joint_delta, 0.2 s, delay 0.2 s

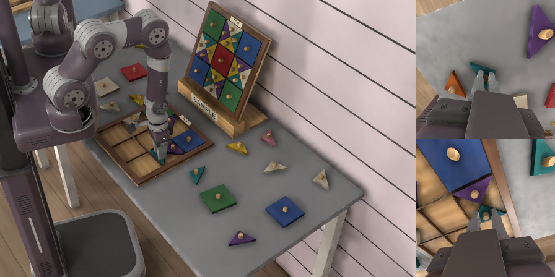R joints -13 41 43 103 -1 -6 8, 324 -126 35, 0 0 -100, 10 -100 0, 27. L joints 74 39 49 102 1 -10 9, 126 426 27, -1 -1 -100, 99 -11 0, 13. Torso joints 824. Base. Camera 29 -1441 1389, 24 68 -69, 95 -33 1

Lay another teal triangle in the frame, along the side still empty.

R500487497511496505504504 L500483497514500506500487 B500500500
